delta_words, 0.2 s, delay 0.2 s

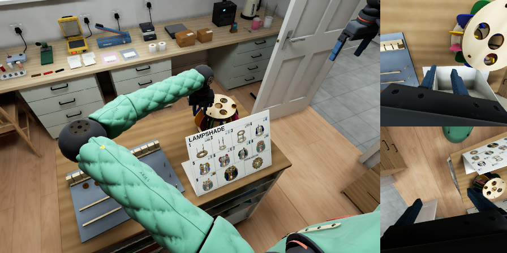R 602 434 746, 0 100 0, -95 0 -31, 110. L 68 739 719, 0 100 0, 99 0 17, 36. Base. Camera 970, 2 76 65, 100 -3 0

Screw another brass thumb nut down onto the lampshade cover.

R left 1 up 1 near 1 tipaway 0 L left 105 near 58 ccw 26 close 1 B500500500
